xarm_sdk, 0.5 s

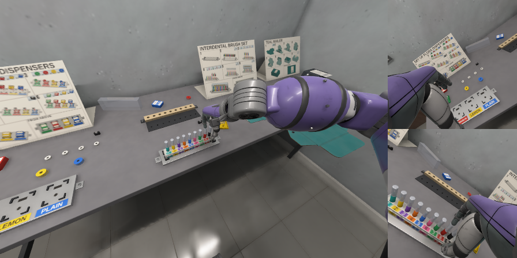R 466 -232 98, 5 0 -100, 100 0 5, 26, tips 15 19 124, 15 76 125, 6 43 74, -10 40 66. L 378 359 322, 0 0 -100, -100 0 0, 96, tips 15 12 123, 21 -106 124, 4 -106 125, -13 -107 122. Base. Head -25 45. Camera 183 -34 442, 64 -31 -70, -43 -90 0
right.set_servo_cartesian([466.1, -232.1, 98.3, 177.2, -0.2, 90.1])
right.set_gripper_position(228)
right.move_thumb(15.4, 19.1, 124.3)
right.move_index(14.8, 76.2, 124.5)
right.move_middle(6.4, 43.5, 74.4)
right.move_ring(-9.7, 40.1, 65.5)
left.set_servo_cartesian([377.7, 359.3, 322.4, -179.9, -0.1, -90.0])
left.set_gripper_position(850)
left.move_thumb(15.1, 12.0, 123.1)
left.move_index(21.1, -105.7, 124.2)
left.move_middle(4.0, -106.2, 125.3)
left.move_ring(-12.5, -106.9, 121.5)
base.move(0.0, 0.0, 0.0)
head.move(-25.5, 44.6)

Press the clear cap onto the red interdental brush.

right.set_servo_cartesian([465.4, -238.2, 105.7, 179.7, 0.1, 89.8])
right.set_gripper_position(213)
right.move_thumb(15.4, 19.2, 124.3)
right.move_index(15.4, 73.3, 126.0)
right.move_middle(6.4, 43.5, 74.1)
right.move_ring(-9.7, 40.2, 65.0)
left.set_servo_cartesian([379.1, 358.4, 322.4, -180.0, 0.0, -90.0])
head.move(-25.4, 44.5)
